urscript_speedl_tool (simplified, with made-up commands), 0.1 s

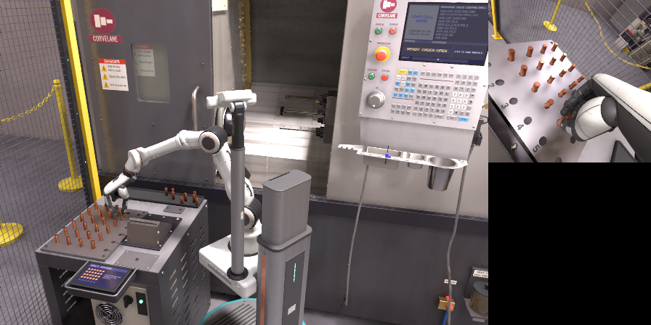R -594 955 1592, 9 100 2, -99 9 -12, 4, tips 22 53 176, 34 78 178, 8 79 178, -15 61 79, -31 60 72. Base. Camera 1863, 0 40 92, 100 -1 0

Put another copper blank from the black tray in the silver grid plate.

speedl(in_tool([-0.004, 0.011, 0.015, 0.00, 0.00, 0.00]), a=5)
rq_move(255)
set_thumb([0.000, 0.000, 0.000])
set_index([0.000, 0.000, 0.000])
set_middle([0.000, 0.000, 0.000])
set_ring([0.000, 0.000, 0.000])
set_little([0.000, 0.000, 0.000])
set_base([0.000, 0.000, 0.00])
